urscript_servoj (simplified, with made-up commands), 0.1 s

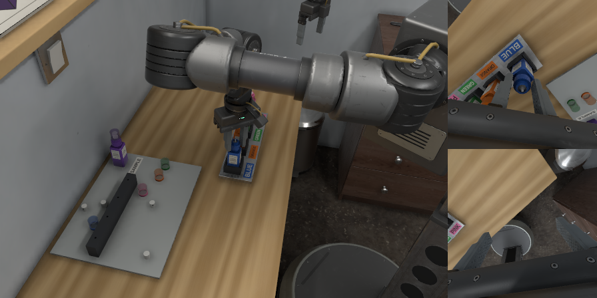R joints 107 33 -112 99 -76 12 155, 541 -265 204, 0 0 -100, 0 -100 0, 110. L joints 95 36 -113 123 -71 -7 153, 425 241 107, 0 0 -100, 37 93 0, 33. Torso joints 768. Base. Camera -69 847 815, 48 -55 -68, -73 -68 3
right: servoj([1.8607, 0.5792, -1.9483, 1.7248, -1.3213, 0.2063, 2.6965])
right: rq_move(0)
left: servoj([1.6606, 0.6244, -1.9691, 2.1436, -1.2391, -0.1260, 2.6774])
left: rq_move(178)
set_torso([0.768])
set_base([0.000, 0.000, 0.0000])

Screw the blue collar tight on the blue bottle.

left: servoj([1.6610, 0.6248, -1.9689, 2.1436, -1.2392, -0.1254, 2.6764])
left: rq_move(205)
set_base([0.000, 0.000, -0.0004])
